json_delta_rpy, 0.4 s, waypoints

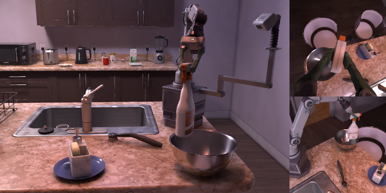R 480 322 414, 60 17 -78, 28 -96 0, 23. Camera 1377 889 574, -74 -63 -25, -65 76 1

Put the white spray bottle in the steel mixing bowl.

{"arm": {"position": {"x": -59.7, "y": 42.6, "z": -53.0}, "rotation": {"roll": 0.1, "pitch": 0.3, "yaw": 7.9}, "grip": 0.00}}
